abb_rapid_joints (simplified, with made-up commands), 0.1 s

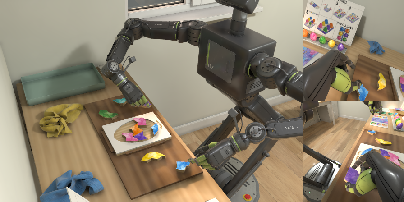R joints 86 53 -102 94 136 -72 -47, 363 -174 74, -55 4 -84, 9 100 -1, 25, tips 15 19 124, 15 74 125, 6 45 63, -10 42 56, -22 42 51. L joints 53 93 -74 132 27 -21 122, 430 262 132, 32 -72 -61, -91 -41 1, 20, tips 15 -22 124, 15 -72 125, 6 -43 74, -10 -40 66, -22 -39 59. Torso joints 347. Base. Camera 1010 866 953, -45 -68 -58, -84 55 0
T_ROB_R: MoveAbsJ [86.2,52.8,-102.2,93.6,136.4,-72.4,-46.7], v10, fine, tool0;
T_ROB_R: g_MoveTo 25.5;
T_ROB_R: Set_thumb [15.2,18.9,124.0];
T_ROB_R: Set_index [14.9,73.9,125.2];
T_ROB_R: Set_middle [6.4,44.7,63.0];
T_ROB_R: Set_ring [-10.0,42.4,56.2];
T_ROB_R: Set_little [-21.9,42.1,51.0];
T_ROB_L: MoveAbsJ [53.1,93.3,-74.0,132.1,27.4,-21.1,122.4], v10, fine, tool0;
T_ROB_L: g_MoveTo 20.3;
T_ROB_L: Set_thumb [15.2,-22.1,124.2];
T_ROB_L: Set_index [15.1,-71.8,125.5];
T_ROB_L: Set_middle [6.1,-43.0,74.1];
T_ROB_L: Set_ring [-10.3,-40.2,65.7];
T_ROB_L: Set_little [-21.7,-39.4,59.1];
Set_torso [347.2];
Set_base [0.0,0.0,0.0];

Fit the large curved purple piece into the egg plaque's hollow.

T_ROB_R: MoveAbsJ [88.1,55.9,-104.9,99.5,136.1,-59.4,-36.2], v300, fine, tool0;
T_ROB_R: g_MoveTo 10.2;
T_ROB_R: Set_thumb [16.2,30.4,122.1];
T_ROB_R: Set_index [16.3,62.6,123.1];
T_ROB_R: Set_ring [-10.4,42.0,56.6];
T_ROB_R: Set_little [-21.6,42.2,50.7];
T_ROB_L: MoveAbsJ [53.2,93.4,-73.9,132.1,27.9,-21.2,122.0], v10, fine, tool0;
T_ROB_L: Set_thumb [15.3,-22.0,124.3];
T_ROB_L: Set_index [15.0,-71.3,125.4];
T_ROB_L: Set_middle [6.0,-43.2,74.4];
T_ROB_L: Set_ring [-10.4,-40.4,65.8];
T_ROB_L: Set_little [-21.4,-39.3,59.1];
Set_torso [346.2];
